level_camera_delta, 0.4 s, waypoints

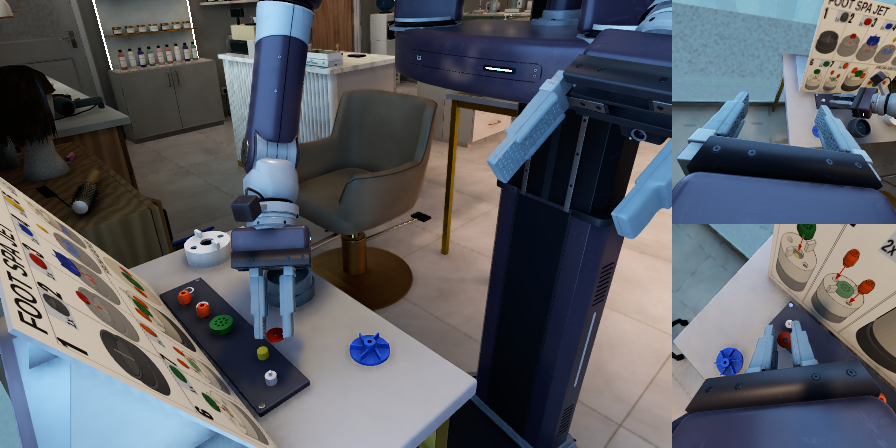R -93 360 425, 1 78 -62, -100 -1 -3, 22. L 158 132 301, -68 64 -35, -49 -5 87, 94. Base. Camera 1281, -2 46 89, 100 5 0

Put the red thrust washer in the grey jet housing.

R518483601500511500491 L500500501500500500500 B500500500
